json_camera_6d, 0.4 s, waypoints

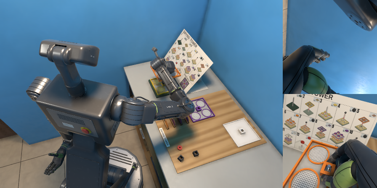R 165 -168 1273, -11 23 97, 95 -25 17, 14, tips 15 26 124, 15 66 125, 7 45 63, -10 43 56, -22 42 51. L -565 431 1150, -34 -4 -94, 7 -100 2, 96, tips 15 12 123, 21 -106 124, 4 -106 125, -13 -107 122, -28 -104 102. Base. Camera 1854, -1 -64 -77
{"right": {"position": [0.165, -0.168, 1.273], "rotation": [-0.282, -0.940, 0.190, 0.953, -0.252, 0.169], "gripper": 0.014, "thumb": [0.015, 0.026, 0.124], "index": [0.015, 0.066, 0.125], "middle": [0.007, 0.045, 0.063], "ring": [-0.010, 0.043, 0.056], "little": [-0.022, 0.042, 0.051]}, "left": {"position": [-0.565, 0.431, 1.150], "rotation": [0.936, 0.058, -0.346, 0.067, -0.998, 0.017], "gripper": 0.096, "thumb": [0.015, 0.012, 0.123], "index": [0.021, -0.106, 0.124], "middle": [0.004, -0.106, 0.125], "ring": [-0.013, -0.107, 0.122], "little": [-0.028, -0.104, 0.102]}, "base": [0.000, 0.000, 0.000]}

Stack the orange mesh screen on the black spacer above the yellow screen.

{"right": {"position": [0.166, -0.123, 1.327], "rotation": [-0.282, -0.940, 0.190, 0.953, -0.252, 0.170], "gripper": 0.000, "thumb": [0.016, 0.039, 0.121], "index": [0.017, 0.054, 0.122], "middle": [0.007, 0.045, 0.063], "ring": [-0.010, 0.043, 0.056], "little": [-0.022, 0.042, 0.051]}, "left": {"position": [-0.565, 0.431, 1.150], "rotation": [0.936, 0.057, -0.346, 0.067, -0.998, 0.017], "gripper": 0.096, "thumb": [0.015, 0.012, 0.123], "index": [0.021, -0.106, 0.124], "middle": [0.004, -0.106, 0.125], "ring": [-0.013, -0.107, 0.122], "little": [-0.028, -0.104, 0.102]}, "base": [0.000, 0.000, 0.000]}
